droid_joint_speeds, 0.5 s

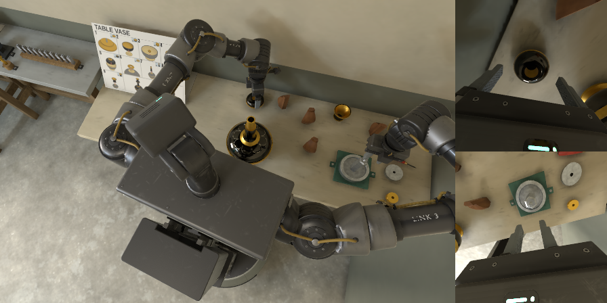R joints 122 61 -123 123 -78 9 144, 416 -415 217, 0 0 -100, 7 -100 0, 34. L joints 94 1 -125 70 -58 15 -79, 587 78 67, 0 0 -100, -87 -48 0, 110. Torso joints 746. Base. Camera -46 -128 1098, 30 19 -93, 41 -91 -5

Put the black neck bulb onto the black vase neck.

[0.00, 0.00, 0.00, 0.00, 0.00, 0.00, 0.00, 0.69, -0.15, -0.05, -0.06, -0.15, 0.08, -0.03, -0.06, 0.00, 0.000, 0.000, 0.000, 0.000]
